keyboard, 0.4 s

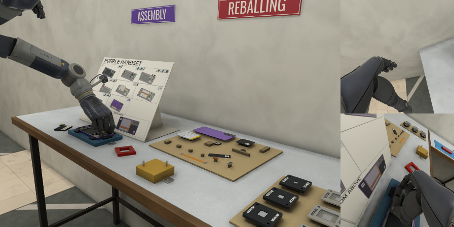R -221 317 924, 14 98 13, 72 -1 -70, 1, tips 18 34 106, 19 56 108, 6 45 63, -10 43 56, -22 41 51. L -610 -110 1266, 0 100 0, -40 0 -92, 96, tips 15 12 123, 21 -106 124, 4 -106 125, -13 -107 122, -28 -104 102. Base. Camera 335, 0 25 97, 100 -1 0

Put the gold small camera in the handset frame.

R> f1 k3 j3 x1
